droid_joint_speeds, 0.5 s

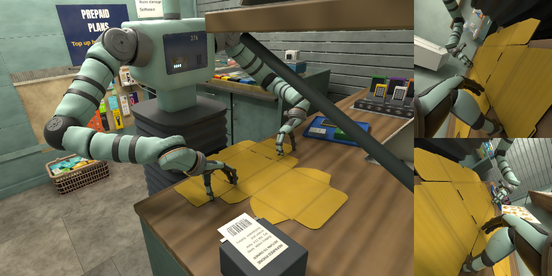R joints 24 52 -42 104 98 -51 -54, 407 -154 879, 29 16 -94, -1 99 16, 70, tips 14 -3 105, 18 80 105, 4 80 105. L joints 17 43 -27 102 100 -70 -56, 409 166 879, 28 -17 -95, 7 99 -16, 69, tips 14 1 104, 18 -80 105, 4 -81 105. Torso joints 337. Base. Camera 828 -538 1311, -71 57 -43, 65 76 -6

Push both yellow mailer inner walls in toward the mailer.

[-0.07, 0.11, -0.05, 0.22, -0.08, -0.01, 0.22, 0.16, -0.004, 0.003, -0.001, 0.000, 0.000, 0.000, 0.000, 0.000, 0.000, -0.09, 0.10, -0.04, 0.20, -0.01, -0.02, 0.19, 0.14, -0.004, 0.000, 0.000, 0.000, 0.000, 0.000, 0.000, 0.000, 0.000, 0.000, 0.000, 0.000, 0.000]
